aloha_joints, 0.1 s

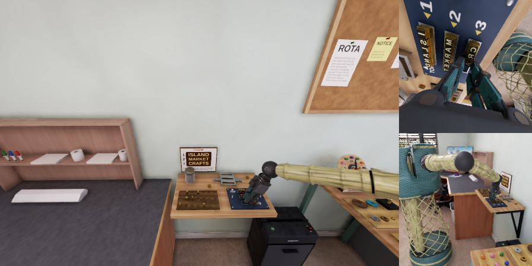R joints 131 79 28 113 -72 -54 -55, 601 -451 51, 9 37 -93, -97 25 1, 17. Torso joints 717. Base. Camera 140 -26 729, 88 -24 -41, -26 -96 0
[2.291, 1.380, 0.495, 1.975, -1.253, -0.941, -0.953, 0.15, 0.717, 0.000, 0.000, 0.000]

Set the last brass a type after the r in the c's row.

[2.288, 1.380, 0.492, 1.977, -1.257, -0.936, -0.952, 0.08, 0.717, 0.000, 0.000, 0.000]
